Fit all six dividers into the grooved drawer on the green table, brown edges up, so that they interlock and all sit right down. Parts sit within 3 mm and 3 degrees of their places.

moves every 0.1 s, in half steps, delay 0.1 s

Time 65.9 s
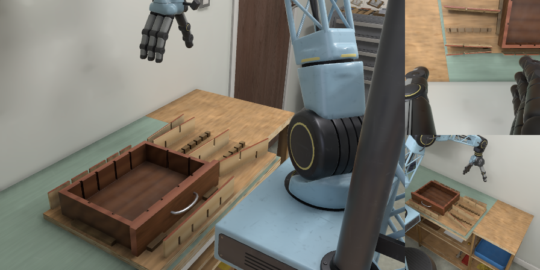C527 R472587569500600500440500420153t500408676i530590678m500590678r470590678e539482481

hold
B496500500
B485500500
B472500500
B459500500
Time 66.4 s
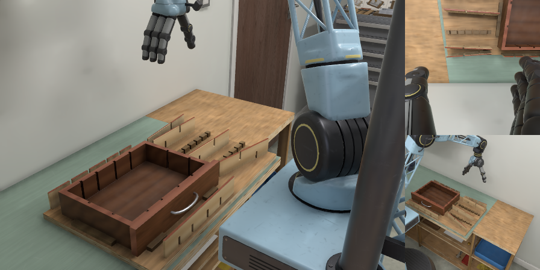C527 R479587564500600500440500420153t500408676i530590678m500590678r470590678e544482477

B449500500
B443500500
B440500500
B440500500
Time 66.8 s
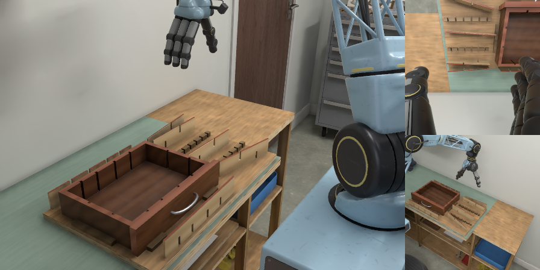C527 R499587549500600500440500420153t500408676i530590678m500590678r470590678e564482463

B445500500
B454500500
B465500500
B478500500
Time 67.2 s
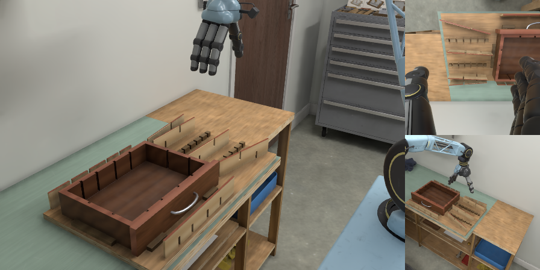C527 R514587538499600500440500420153t500408676i530590678m500590678r470590678e580482451

hold
hold
hold
hold
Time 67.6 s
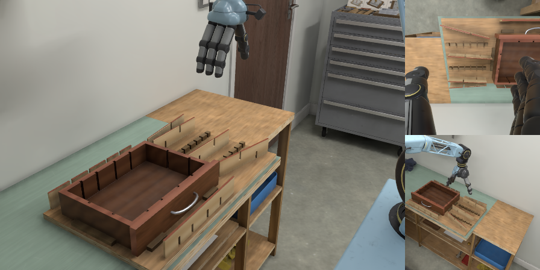C527 R515587538500600500440500420153t500408676i530590678m500590678r470590678e582482450

hold
hold
R475512493502510499500t500502500i500498500m500498500r500498500
R447526484502522499500t500506500i500494500m500494500r500494500
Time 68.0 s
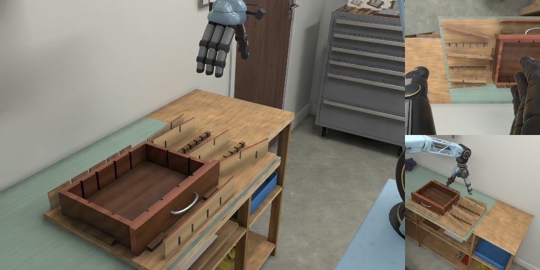C527 R511588537500600501436500423153t500409676i530589678m500589678r470589678e581482450

R427538478501530498500t500509500i500491500m500491500r500491500
R420540478503534497500t500510500i500490500m500490500r500490500
R417540475503536497500t500510499i500490499m500490499r500490499
R415542473503534497500t500508499i500490499m500490499r500490499
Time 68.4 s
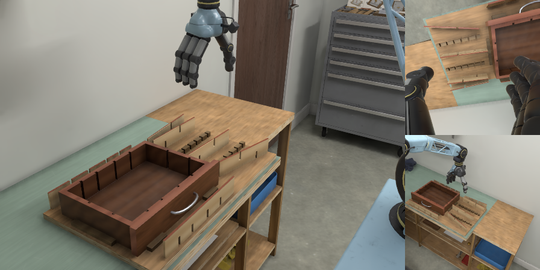C527 R494597532503600502418503442132t500421676i530576678m500576678r470576678e570486453

R415542475503534497500t500507500i500490500m500490500r500490500
R415542475501534498500t500506500i500489500m500489500r500489500
R415542475501536498500t500507500i500489500m500489500r500489500
R415544475503536497500t500508500i500488500m500488500r500488500
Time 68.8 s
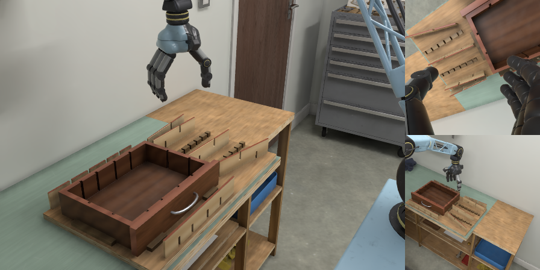C527 R477605527506600502407506463114t500427676i530565678m500565678r470565678e556493456

R416542477503534497500t500508499i500489500m500489500r500489500
R415542475501534498500t500508499i500488500m500488500r500488500
R418542476501534498500t500509500i500488500m500488500r500488500
R415542475501534498500t500510500i500488500m500488500r500488500
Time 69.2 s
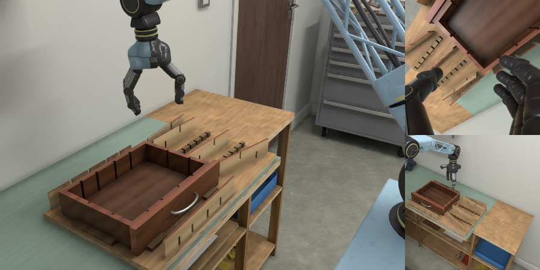C527 R457616521510600501401510492089t500437676i530549678m500549678r470549678e540503458

R415542475501534498500t500511500i500488500m500488500r500488500
R416544477501534498500t500511500i500488500m500488500r500488500
R417542479501536498500t500510500i500488500m500488500r500488500
R415542475499536498500t500510500i500488500m500488500r500488500
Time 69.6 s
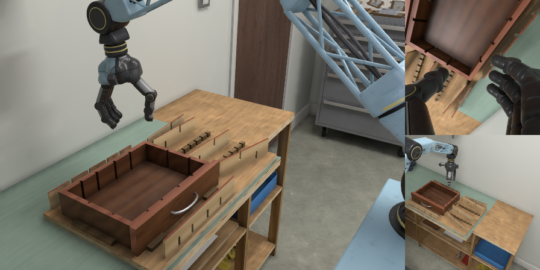C527 R438625516512599498403513520064t500449676i530535678m500535678r470535678e524516458

R417544475499534498500t500511500i500488500m500488500r500488500
R420546476499534498500t500512500i500488500m500488500r500488500
R425550480499534498500t500512500i500488500m500488500r500488500
R435556484499532498500t500512500i500495500m500495500r500495500
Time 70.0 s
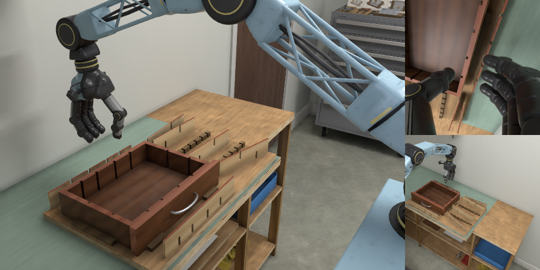C527 R421636511514599494411515544037t500461676i530521678m500521678r470521678e509534458

R457556488499526498500t500512500i500495500m500495500r500495500
R479546494500520500500t500512500i500497500m500497500r500497500
R493526498t500512500
R498508501t500502500i500499500m500499500r500499500
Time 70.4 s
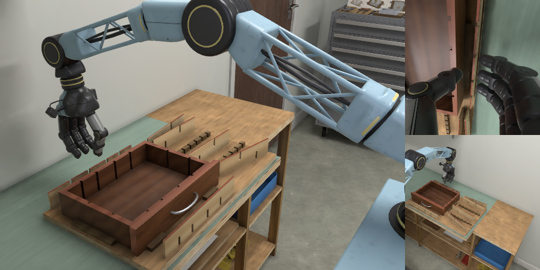C527 R417644509514599492417516554022t500473676i530518678m500518678r470518678e503545458

R500500500500500500500t500506498i500495499m500495499r500495499
Rt500502500i500499500m500499500r500499500
Rt500505500
hold
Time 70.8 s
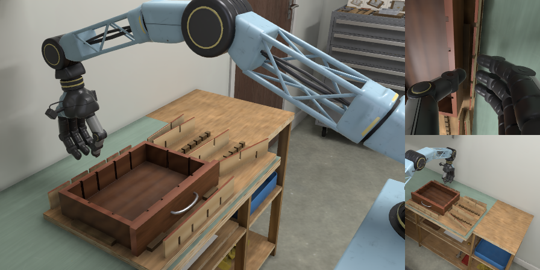C527 R417644509514599492418516554016t500477676i530516678m500516678r470516678e503545458

Rt500501500
R501516502t500506498i500497499m500497499r500497499
R501546504499502502500t500502500i500501500m500501500r500501500
R501558504t500504499i500498499m500498499r500498499
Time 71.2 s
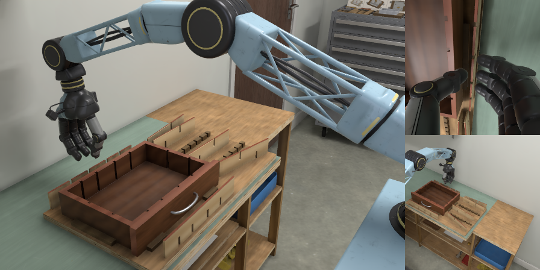C527 R417648510513599492418516555011t500481675i530515678m500515678r470515678e503547459

R501542502t500500501i500502501m500502501r500502501
R498520499
R496510501
R495508504
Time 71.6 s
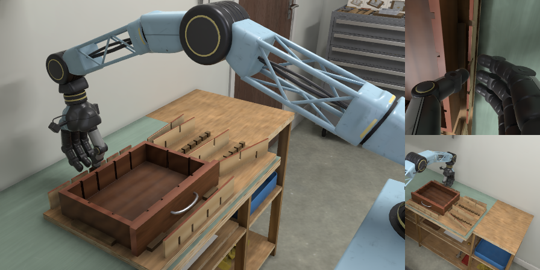C527 R416655510513599491418516555013t500481676i530517678m500517678r470517678e502550460

R495506504
R497510503
R499518502
R500520500
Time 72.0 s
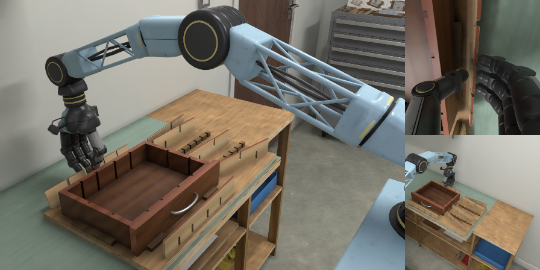C527 R416657511513599491418515555013t500481676i530517678m500517678r470517678e501552460

hold
hold
R500498500
hold
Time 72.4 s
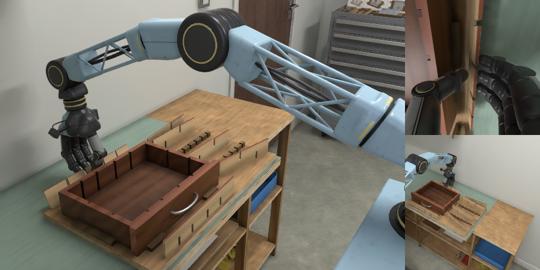C527 R416659511513599491418515555013t500481676i530517678m500517678r470517679e501553460

Rt500503500i500495500m500495500r500495500
Rt500505500i500494500m500494500r500494500
Rt500505500i500494499m500494499r500494499
Rt500505500i500494499m500494499r500494499
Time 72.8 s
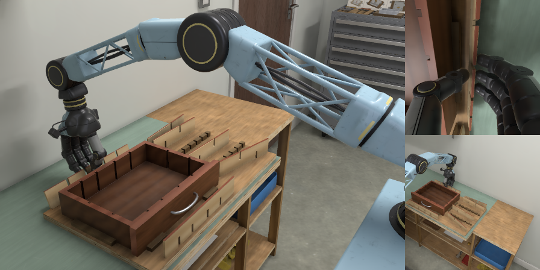C527 R416659511513599491418515555005t500484676i530512678m500512678r470512679e501553460

Rt500501500i500497500m500497500r500497500
Rt500507497i500496499m500496499r500496499
Rt500514493i500493497m500493497r500493497
Rt500519490i500491495m500491495r500491495
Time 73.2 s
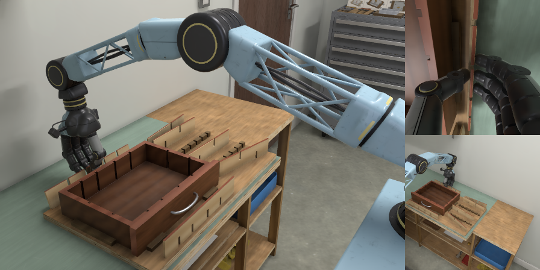C527 R416659511513599491418515555002t500485676i530510678m500510678r470510678e501553460

R500484500t500518491
R500456500t500518491i500490496m500490496r500490496
R500424500t500518492
R500402500
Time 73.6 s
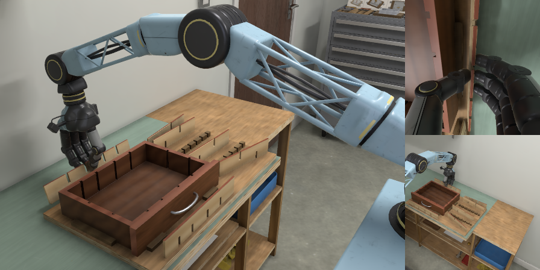C527 R415650511513599491418515555000t500486675i530510678m500510678r470510678e502549459

R505406496500488500500
R512430492501470502500
R521458487501454502500
R526474484501446504500
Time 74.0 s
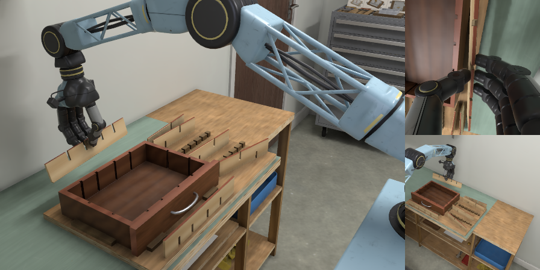C527 R419634509512599495406513532000t500486675i530510678m500510678r470510678e507537457

R530484481499444504500
R534490480499444504500
R534496482499444504500
R534496482499444504500
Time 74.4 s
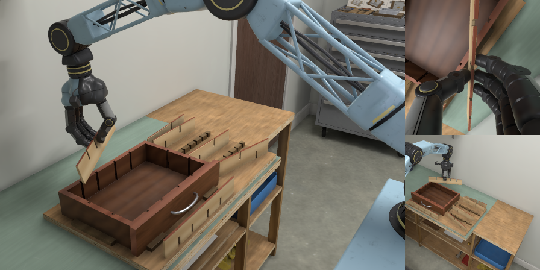C527 R426632505510600500401510490000t500486675i530510678m500510678r470510678e515524455

R534496480497444505500
R534498480497444505500
R534500482497442505500
R534500482497442503500
